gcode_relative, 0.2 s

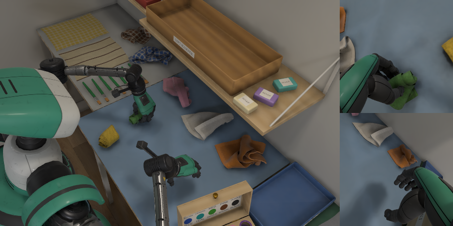R 441 -208 129, 1 0 -100, 99 11 1, 60, tips 15 9 124, 21 84 125, 4 84 125, -13 85 121, -27 87 109. L 502 175 35, -7 36 -93, -18 91 37, 16, tips 15 -32 124, 21 -63 125, 4 -63 125, -13 -59 121, -28 -60 109. Base. Camera 79 -652 1092, 38 54 -75, 82 -57 1

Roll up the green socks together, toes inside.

T1 G91 G1 X0.0 Y0.0 Z0.0 A0.0 B0.0 C0.0 S59.8
T2 G91 G1 X-0.5 Y2.6 Z2.3 A-7.0 B-1.4 C0.5 S1.1
